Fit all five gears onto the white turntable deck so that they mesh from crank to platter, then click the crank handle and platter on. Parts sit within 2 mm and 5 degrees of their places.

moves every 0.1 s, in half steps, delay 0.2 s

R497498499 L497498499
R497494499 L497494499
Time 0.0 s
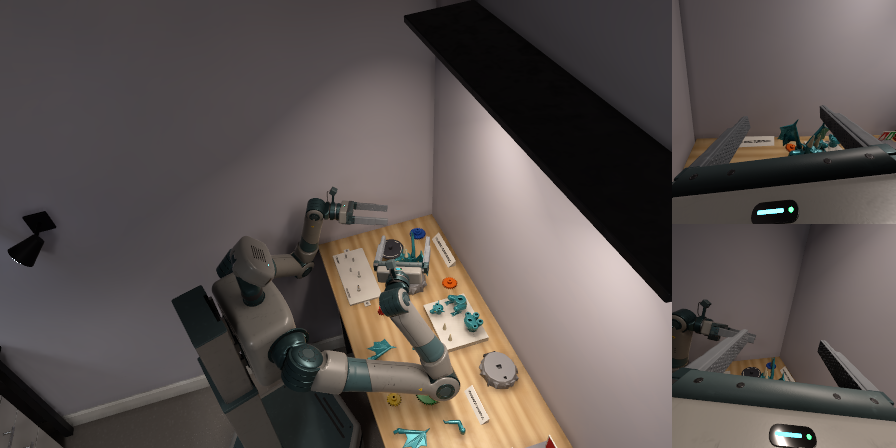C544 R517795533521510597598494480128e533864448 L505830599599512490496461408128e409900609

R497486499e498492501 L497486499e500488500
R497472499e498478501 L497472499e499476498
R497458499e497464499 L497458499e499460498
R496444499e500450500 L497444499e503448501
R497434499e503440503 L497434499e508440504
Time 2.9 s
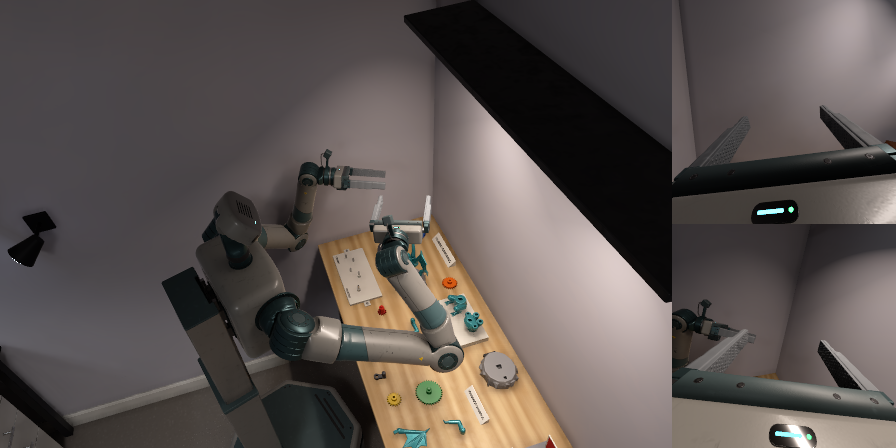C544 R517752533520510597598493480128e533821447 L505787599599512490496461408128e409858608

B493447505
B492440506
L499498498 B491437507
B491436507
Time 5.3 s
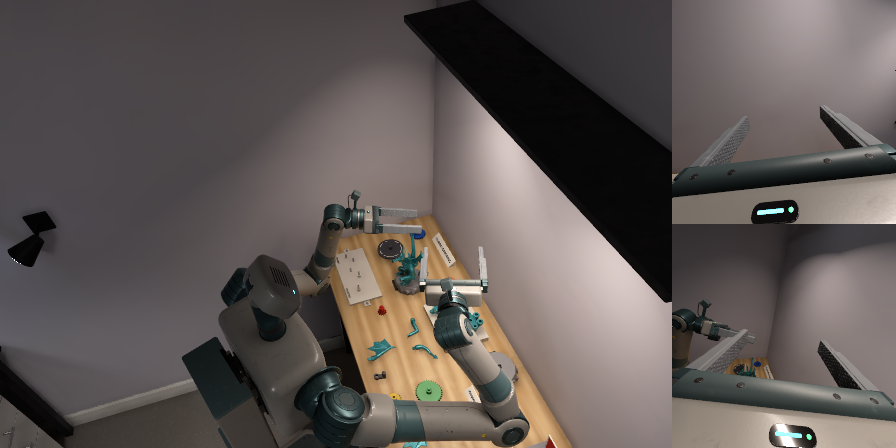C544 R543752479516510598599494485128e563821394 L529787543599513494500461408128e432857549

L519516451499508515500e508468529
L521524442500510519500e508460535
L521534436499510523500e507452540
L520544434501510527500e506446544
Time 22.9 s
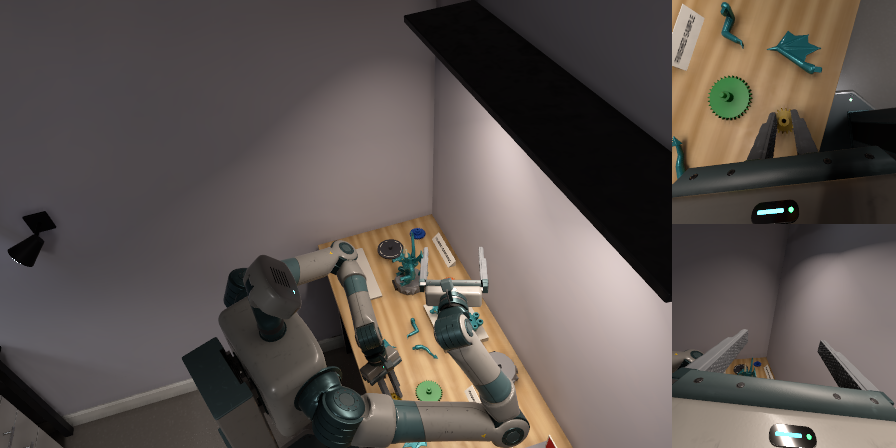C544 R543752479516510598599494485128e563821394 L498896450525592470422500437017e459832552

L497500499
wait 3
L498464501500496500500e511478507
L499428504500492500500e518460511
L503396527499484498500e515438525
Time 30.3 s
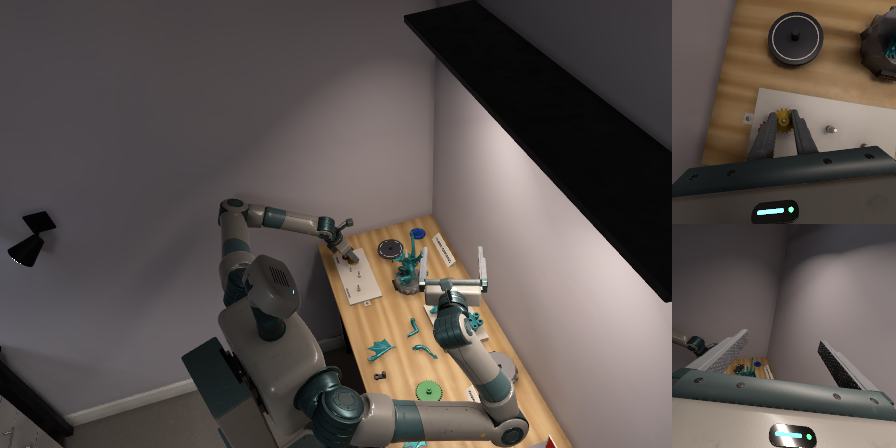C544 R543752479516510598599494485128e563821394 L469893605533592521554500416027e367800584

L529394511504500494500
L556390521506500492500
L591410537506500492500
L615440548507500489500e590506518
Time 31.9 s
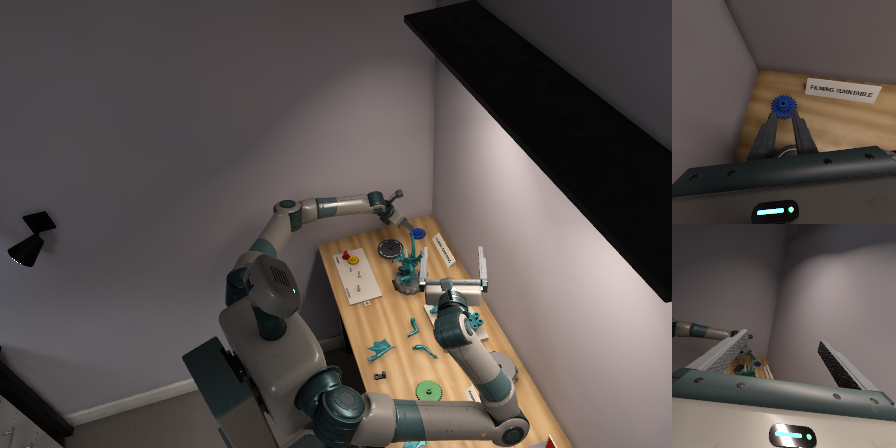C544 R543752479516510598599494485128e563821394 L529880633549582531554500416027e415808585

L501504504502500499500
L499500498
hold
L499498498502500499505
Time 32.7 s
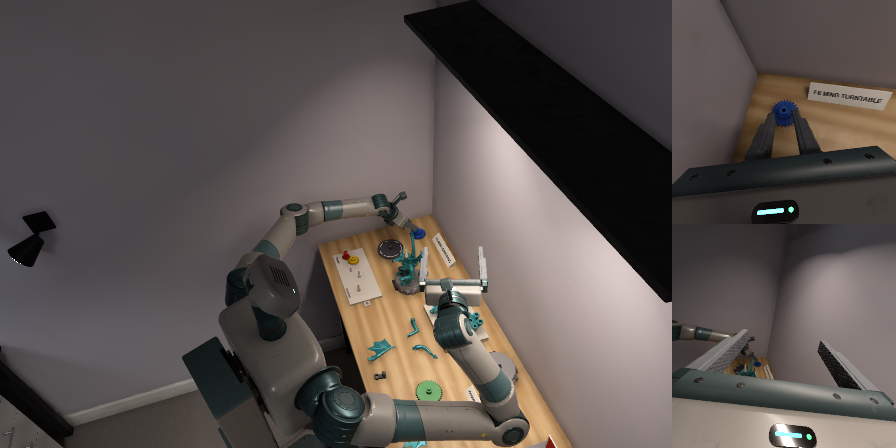C544 R543752479516510598599494485128e563821394 L532884635550581532554500416032e420810583

L529542516
L521534512
L513520508
L505508503
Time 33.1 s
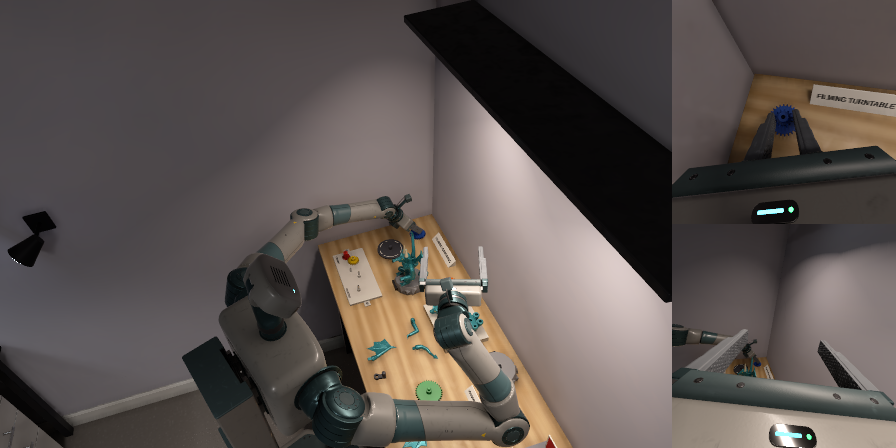C544 R543752479516510598599494485128e563821394 L537891638550581532554500416032e429814579

hold
hold
hold
L497498497500500500468
hold
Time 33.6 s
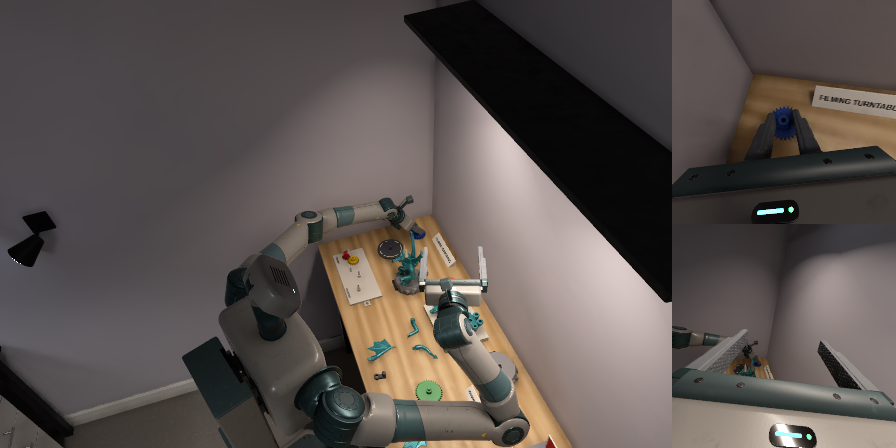C544 R543752479516510598599494485128e563821394 L539893639550581532554500416032e433816577

hold
hold
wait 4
L497496499
hold
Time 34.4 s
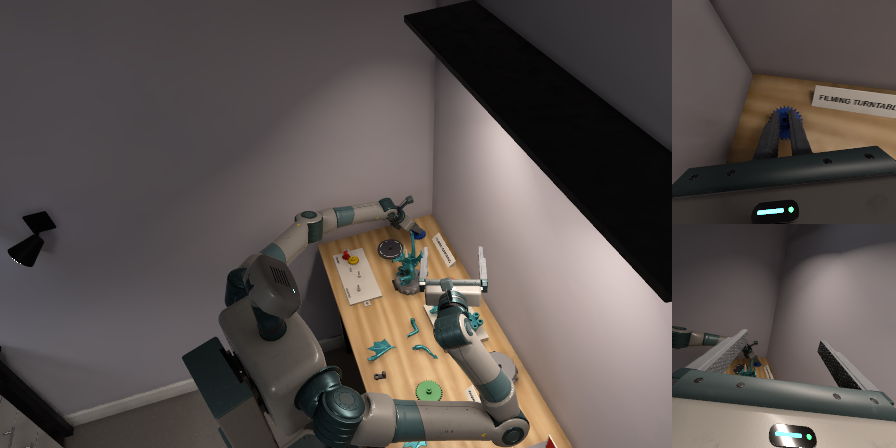C544 R543752479516510598599494485128e563821394 L539893639550581532554500416017e433816577

hold
hold
L499464496
L496430495
L484398489e460444530
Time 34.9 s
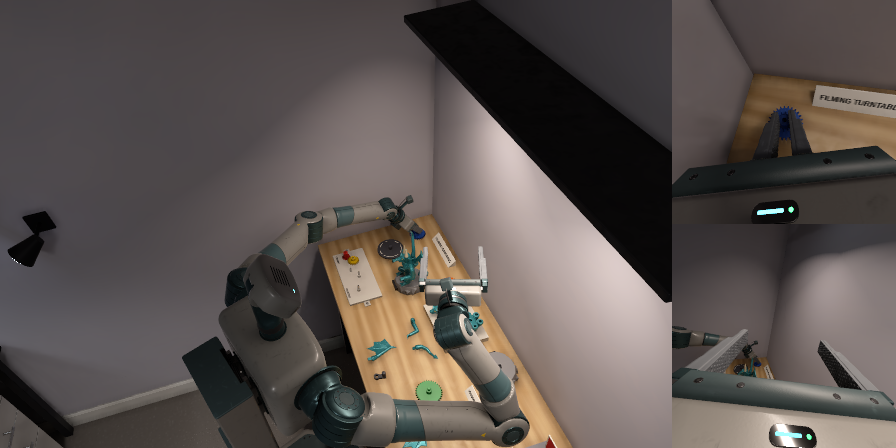C544 R543752479516510598599494485128e563821394 L538893639549581532554500416017e433816577

L465390476
L441402463
L421424448
L405450437
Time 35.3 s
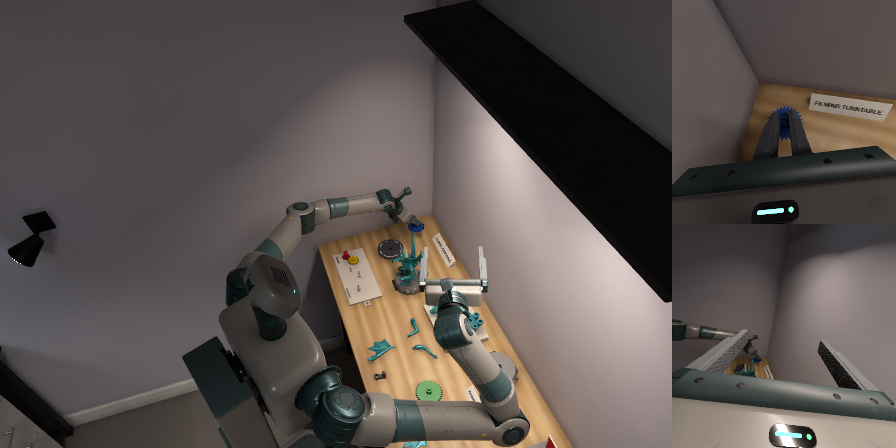C544 R543752479516510598599494485128e563821394 L536879637550580533555500416017e426809581

L394466430
L386478424
L380484420
L378490419e375482504
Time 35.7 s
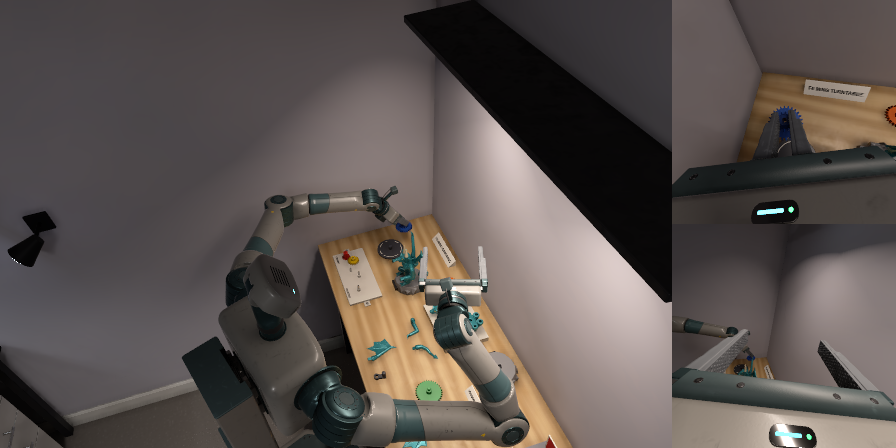C544 R543752479516510598599494485128e563821394 L521870628550580533555500416017e408803587

L377494417e384480499
L378498419
L377502417
L376506419
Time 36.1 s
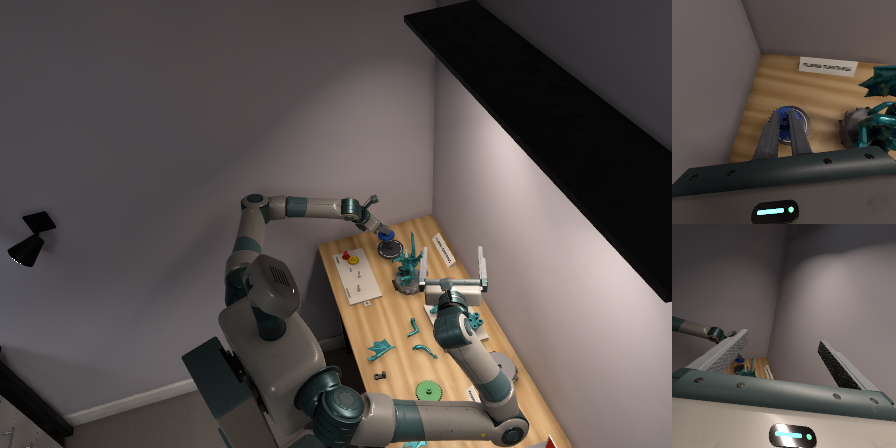C544 R543752479516510598599494485128e563821394 L502868615550580533555500416017e387800588

L378510419
L378518421
L383530423
L401548432
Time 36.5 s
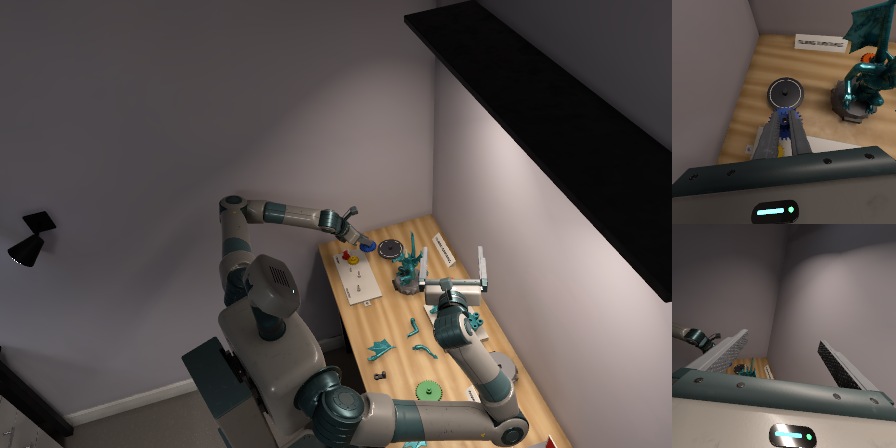C544 R543752479516510598599494485128e563821394 L483870603550580533555500416017e368797585

L423564446
L452566465
L475560481
L491538492
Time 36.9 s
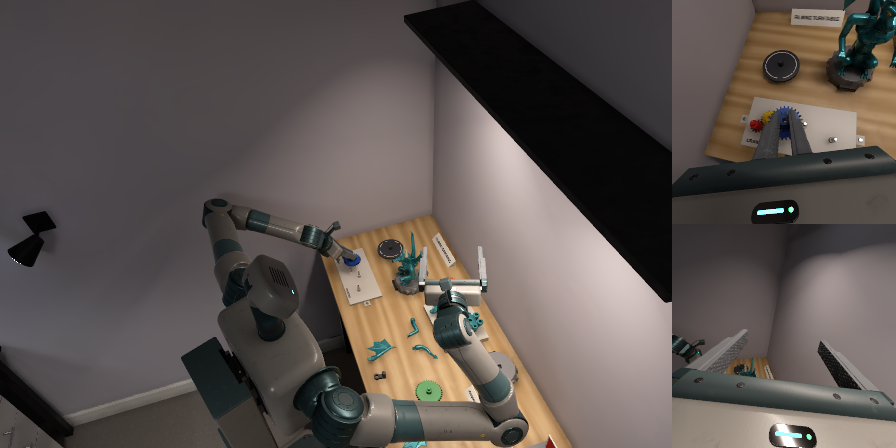C544 R543752479516510598599493485128e563821394 L467878592550581532555500416017e354796581

L496520495
hold
hold
hold
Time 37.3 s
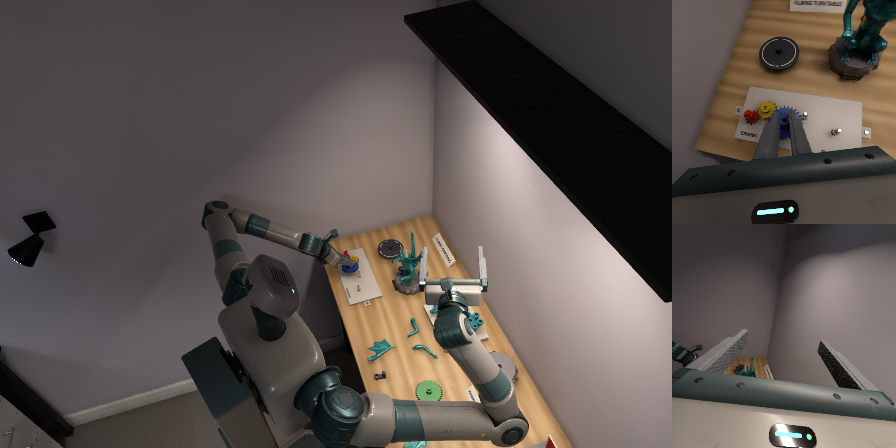C544 R543752480516510598599494485128e563821394 L465884591550581532555500416017e354798580

hold
L499498498
hold
L500498500
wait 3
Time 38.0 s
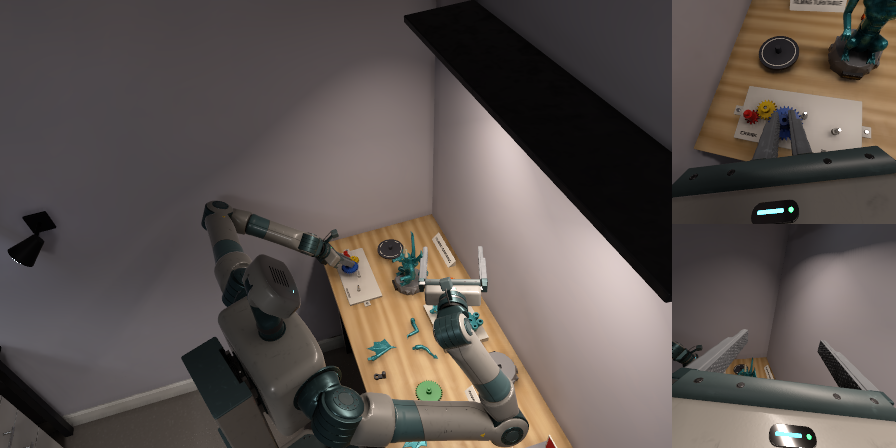C544 R543752479516510598599494485128e563821394 L465884591549581532554500416017e354798580

hold
L501498497
L501502497
L501506497e508500504
L499508496e509500503
L499510496
L499510498
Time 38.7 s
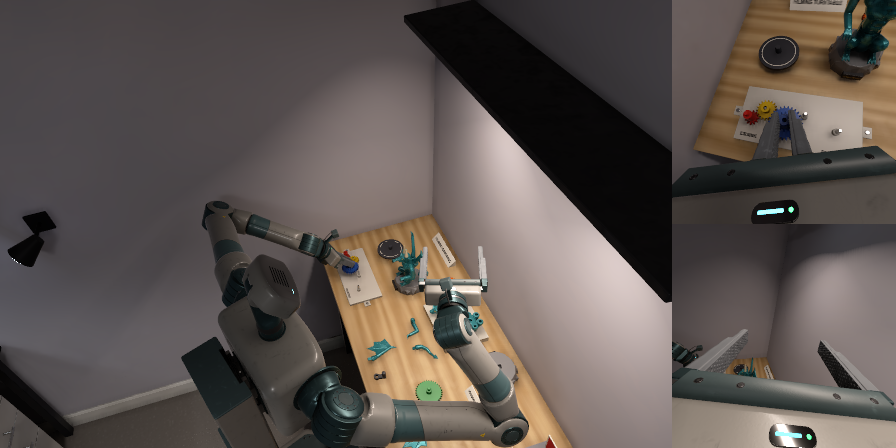C544 R543752479516510598599494485128e563821394 L466885591549581532554500416017e354798580

L499512496
L501512496
L499512496
L501512496
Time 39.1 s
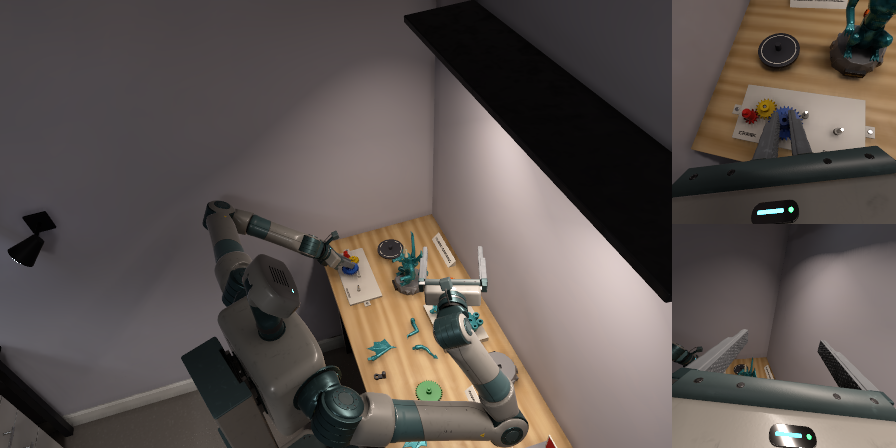C544 R543752479516510598599494485128e563821394 L465887592549581533555500416017e355798581

L501510496
L501510496
hold
hold
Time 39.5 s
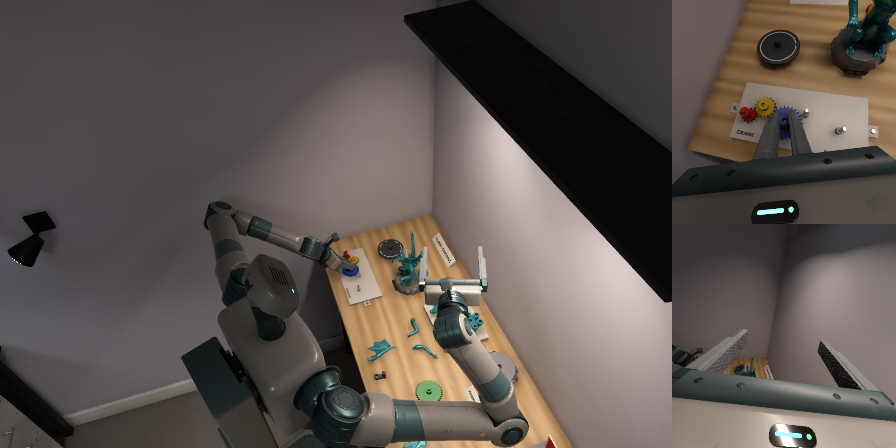C544 R543752479516510598599494485128e563821394 L465889592549581533555500416017e356799581

L499500496
hold
hold
L501500496500500500515
hold
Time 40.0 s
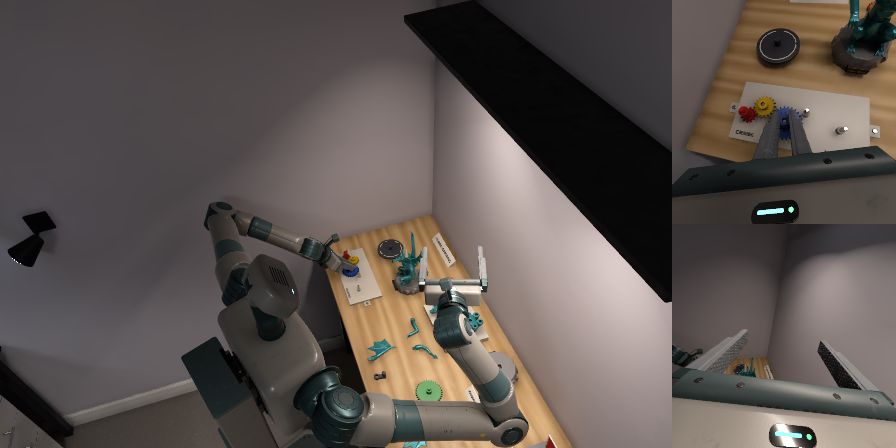C544 R543752479516510598599494485128e563821394 L465890592550581533555500416017e356800581

hold
hold
L499490498
L499462498500498500500
L503426501500496500500
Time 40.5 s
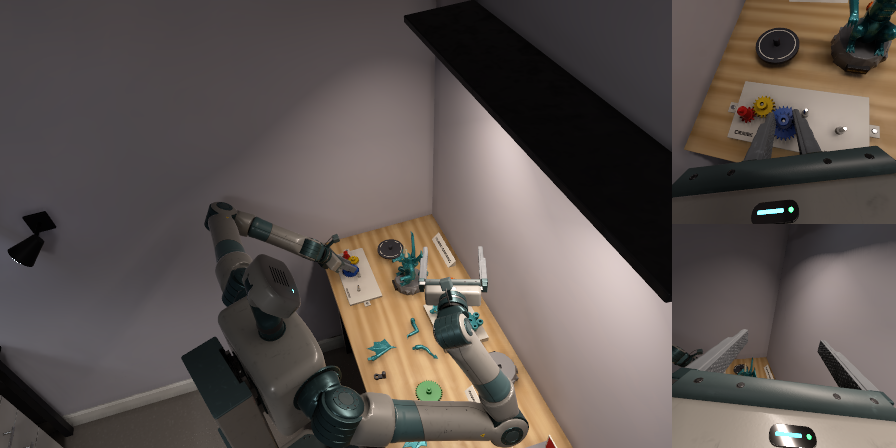C544 R543752479516510598599494485128e563821394 L466890591549581533555500416032e356800581

L514390504500492500500
L528372509502488499500
L551366512500484500500
L567370518500482500500e561488524
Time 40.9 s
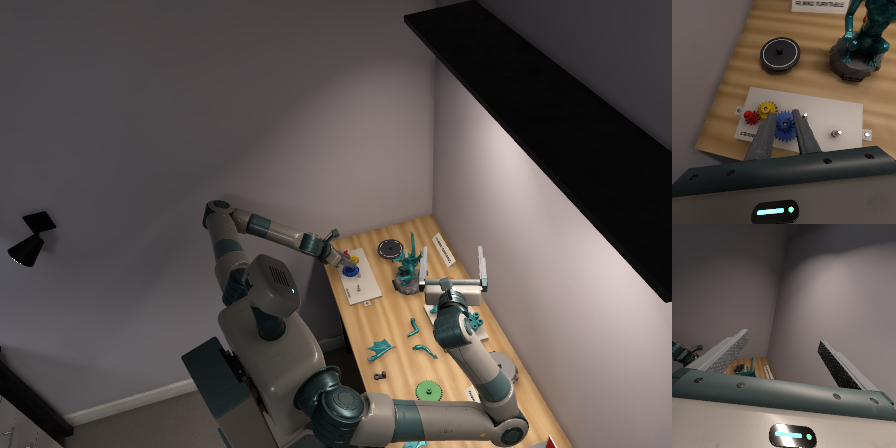C544 R543752479516510598599494485128e563821394 L466882592549581533556500417032e354797581

L581376521500480500500e588488529
L589380525500480500500
L594384523500478500500
L597386518500478500500
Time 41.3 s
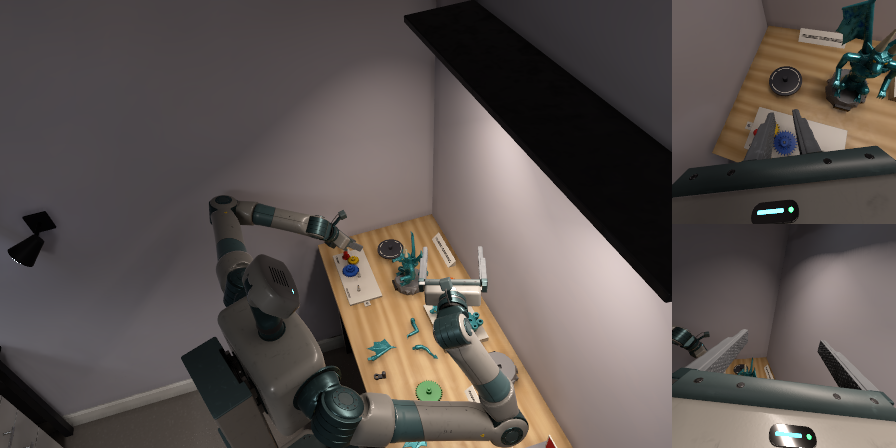C544 R543752479516510598599494485128e563821394 L476861595546581538564500423032e362794584

L599388513502476499500
L602390510502476499500
L606396502502476499500
L611400497500476500500e654466499
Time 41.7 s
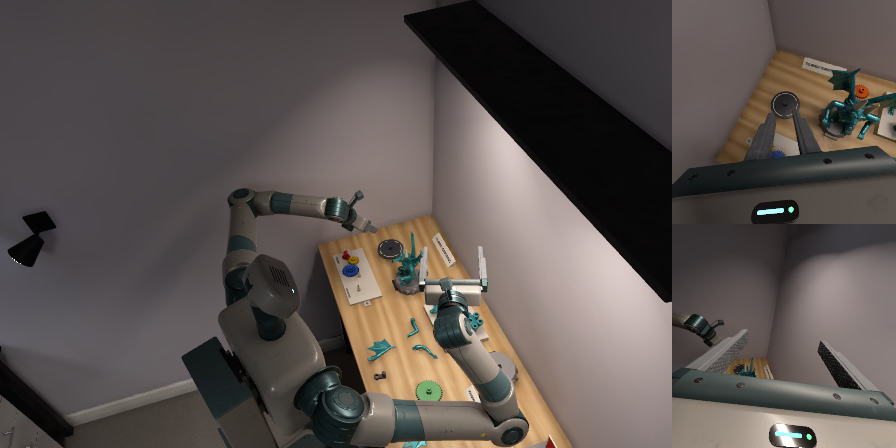C544 R543752479516510598599494485128e563821394 L491843599541581543573500431032e381792588

L614406487500474500500e665458489
L617412478502474499500
L621426465502474499500
L623436452502474499500
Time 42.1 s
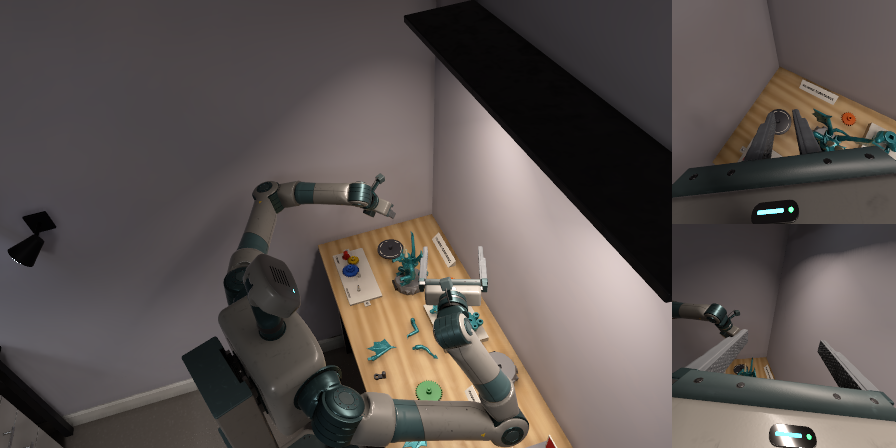C544 R543752479516510598599494485128e563821394 L509827600534581548581500442032e405787589

L623456438502474499500
L618474424502472499500
L609496410502474499500e655486422
L602514400502474499500e645476415
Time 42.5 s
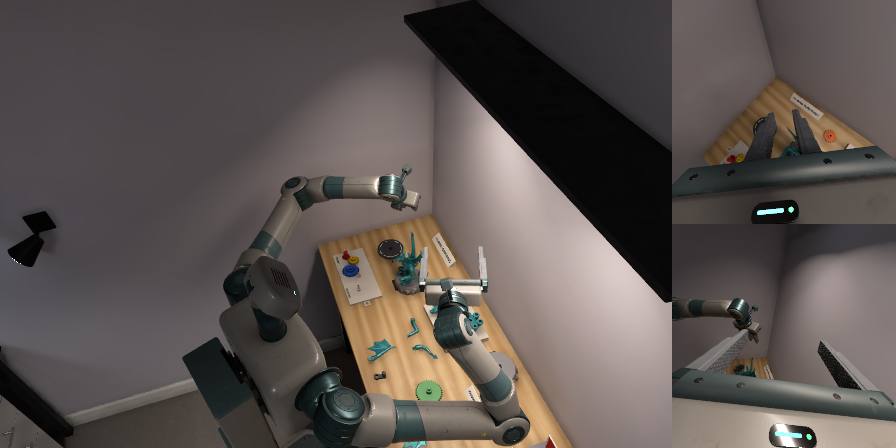C544 R543752479516510598599494485128e564821395 L529817594527581552589500454032e432782583

L591532393501474497500e627484415
L582548392501474497500e621478409
L571566396499476498500e607502411
L559586406499476498500
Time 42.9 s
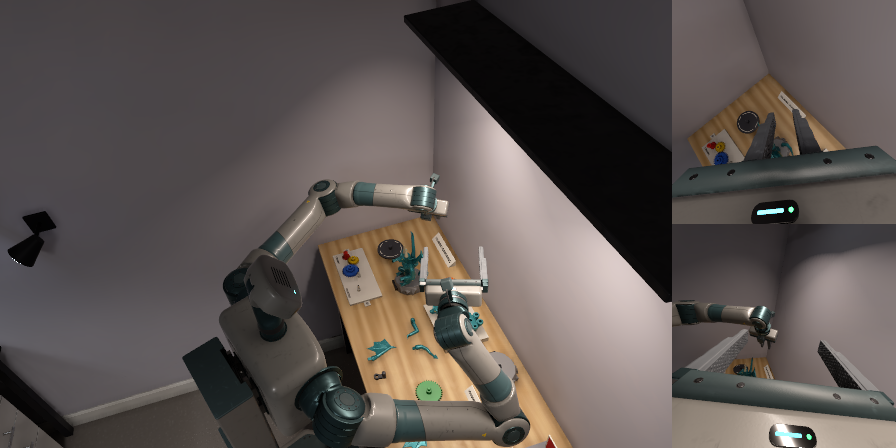C544 R543752479516510598599494485128e563821394 L547818579518581556595501468032e456778571

L545606426499476498500
L532626445499478498500
L519638464500478500500
L512644479500480500500
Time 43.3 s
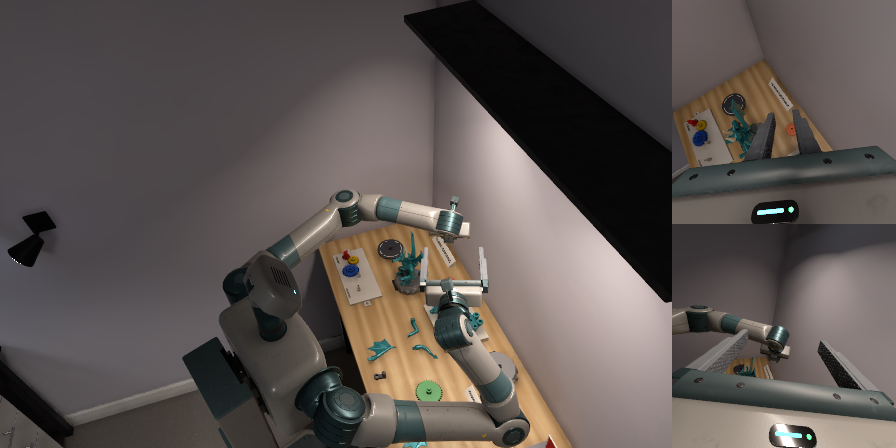C544 R543752479516510598599494485128e563821394 L558831563510581558598500482032e472780557

L505646490500480500500
L500646500499482498500
L497642505499484498500
L494636508501486497500
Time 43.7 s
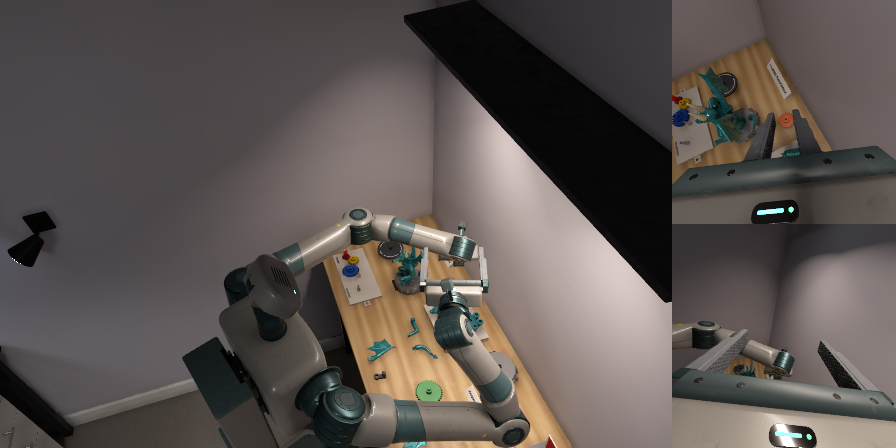C544 R543752479516510598599494485128e563821394 L561854559503581559600501495032e479794548

L494616508502488499500
L494594508
L496558506499496498500
hold
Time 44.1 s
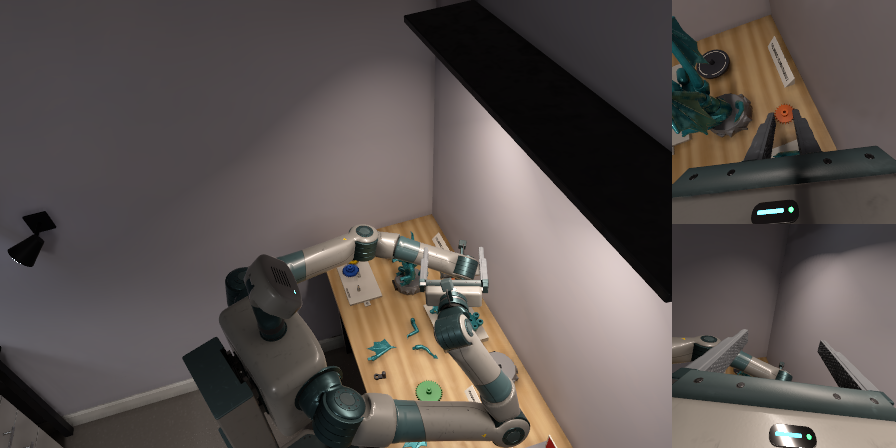C544 R543752479516510598599494485128e563821394 L561876560498581559600500504032e481806542

L496508501
hold
L498498501500500500500
hold
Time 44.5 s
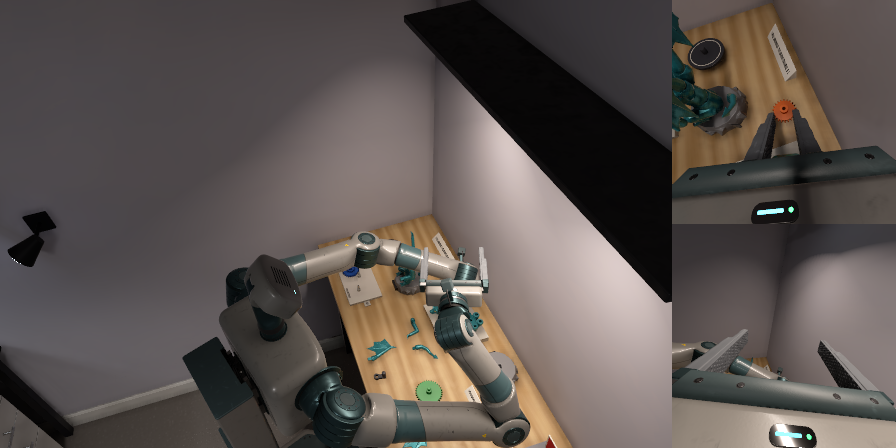C544 R543752479516510598599494485128e563821394 L561884560497581559600500505032e481810539

hold
hold
L494514515
L495532529
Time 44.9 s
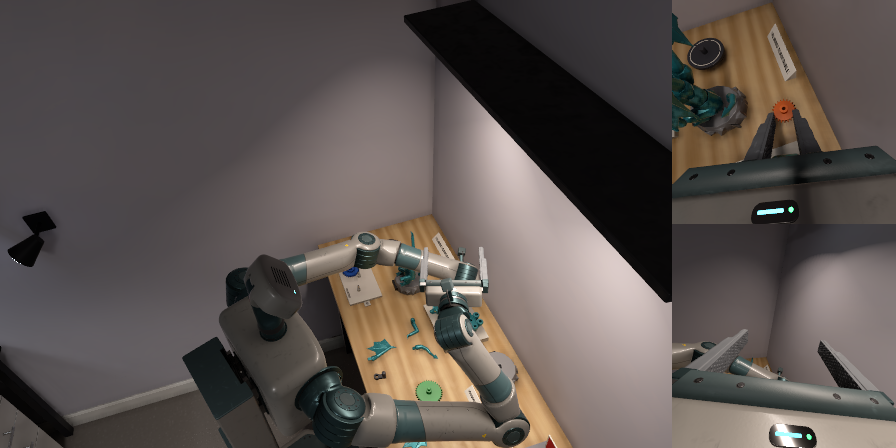C544 R543752479516510598599494485128e563821394 L561884560497581559600500505032e481811539

L493550541
L495554542
L496548537
L495536529
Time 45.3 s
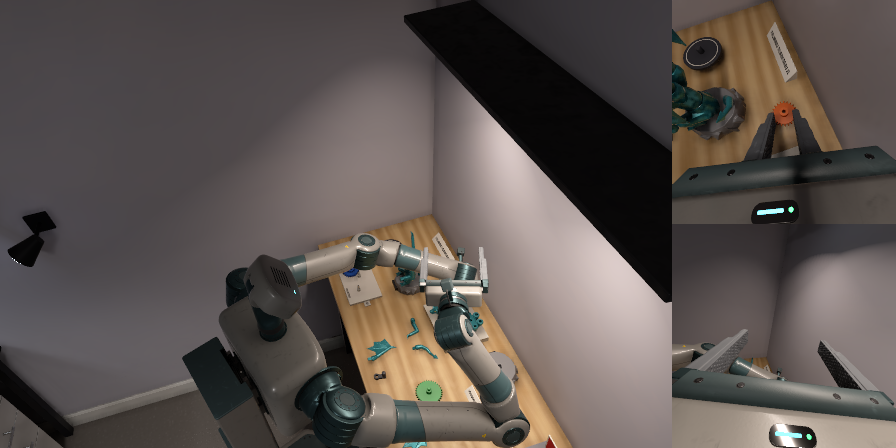C544 R543752479516510598599494485128e563821394 L561888564497581559600500506032e481812539

L496522518
hold
hold
hold
